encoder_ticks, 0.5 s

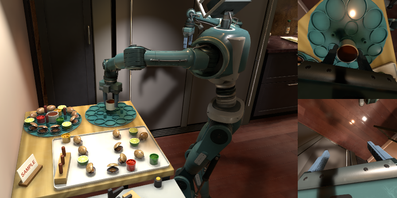R joints 44 97 -28 114 -79 102 -159, 324 -451 258, 0 0 -100, 0 100 0, 110. L joints 96 45 -117 89 -85 68 -49, 502 266 65, 0 1 -100, -100 1 0, 53. Torso joints 453. Base. Camera -159 1307 671, 36 -83 -42, -91 -41 4
2543,3151,1724,3346,1150,3206,240,110,3143,2560,719,3059,1081,2823,1496,53,453,0,0,2048

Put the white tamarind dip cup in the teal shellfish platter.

2543,3151,1724,3346,1150,3206,240,110,3110,2553,714,3041,1065,2794,1492,49,453,0,0,2048
